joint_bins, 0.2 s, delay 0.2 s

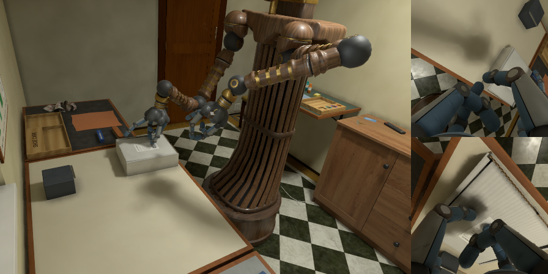R joints -6 28 -22 98 4 -112 -59, 708 -15 852, 24 -1 -97, 5 100 0, 28, tips 0 -22 174, -26 0 114, -3 26 177, -140 0 161. L joints 74 108 -110 131 -114 38 65, 630 317 1011, 48 -20 -85, 86 -4 50, 4, tips 0 22 177, -26 0 113, -1 -2 174, -139 0 161. Torso joints 332. Base. Camera 1174 1207 1568, -49 -74 -47, -86 51 9

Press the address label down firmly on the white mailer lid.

128 128 128 128 128 128 128 36 128 128 128 128 128 128 129 127 128 128 128 128 128 128 128 128 128 128 128 5 128 128 128 128 128 128 128 128 128 128 128 128 128 128 128 128
